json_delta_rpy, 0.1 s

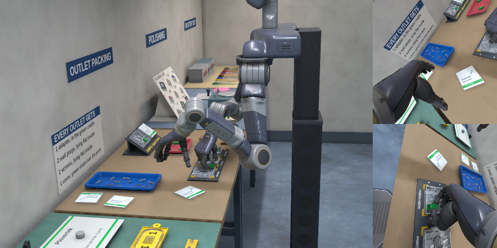R 277 66 31, -5 -18 -98, 50 85 -18, 6, tips 17 31 107, 18 61 109, 6 43 68, -10 41 60, -21 40 55. L 354 360 164, 0 0 -100, -87 50 0, 96, tips 15 12 123, 21 -106 124, 4 -106 125, -13 -107 122, -28 -104 102. Base. Camera -10 1887 756, 20 -94 -28, -98 -19 -4

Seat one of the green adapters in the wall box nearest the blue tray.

{"right": {"position": {"x": -0.6, "y": 0.0, "z": -2.8}, "grip": 0.02}}
